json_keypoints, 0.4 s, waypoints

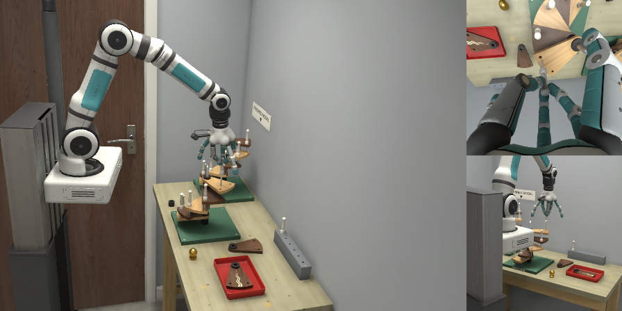R 547 139 326, 10 11 -99, 70 70 15, 7, tips 0 -10 146, 89 -29 145, 7 10 146, -7 9 146, -89 -29 145. Base. Camera 409 -1472 1017, 10 92 -38, 99 -8 7
{"arm": {"points": [534.9, 125.9, 444.4, 537.9, 129.4, 323.7, 556.5, 148.1, 327.7], "thumb": [0.0, -9.9, 145.9], "index": [88.7, -28.8, 145.0], "middle": [6.5, 10.1, 145.6], "ring": [-7.5, 9.4, 145.6], "little": [-88.9, -28.7, 145.4]}, "base": [0.0, 0.0, 0.000]}

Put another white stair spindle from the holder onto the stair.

{"arm": {"points": [534.0, 125.1, 439.0, 535.3, 127.0, 318.0, 557.4, 149.0, 322.7], "thumb": [0.0, 16.1, 126.9], "index": [89.6, -29.0, 144.8], "middle": [-7.2, -10.5, 128.1], "ring": [7.5, -10.1, 128.8], "little": [-88.8, -28.8, 145.5]}, "base": [-0.2, -0.6, 0.000]}
